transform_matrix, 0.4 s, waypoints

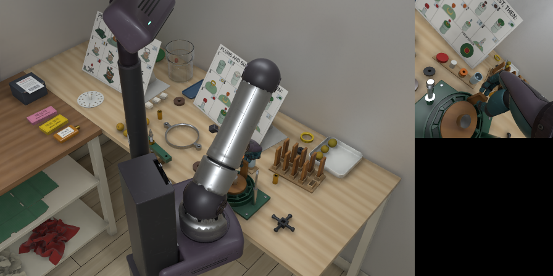R 367 308 122, -3 0 -100, 90 44 -3, 20, tips 15 30 125, 22 64 125, 5 64 124, -10 40 66, -22 39 59. Base. Camera -295 -740 1391, 32 66 -68, 90 -43 1
matrix: -0.441 0.897 -0.026 0.367 0.897 0.441 -0.004 0.308 0.008 -0.025 -1.000 0.122; gripper: 0.020; thumb: 0.015 0.030 0.125; index: 0.022 0.064 0.125; middle: 0.005 0.064 0.124; ring: -0.010 0.040 0.066; little: -0.022 0.039 0.059
base: 0.000 0.000 0.000

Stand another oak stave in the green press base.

matrix: -0.465 0.885 -0.019 0.371 0.885 0.465 -0.009 0.306 0.001 -0.021 -1.000 0.143; gripper: 0.019; thumb: 0.015 0.030 0.124; index: 0.023 0.064 0.125; middle: 0.006 0.064 0.125; little: -0.021 0.039 0.059
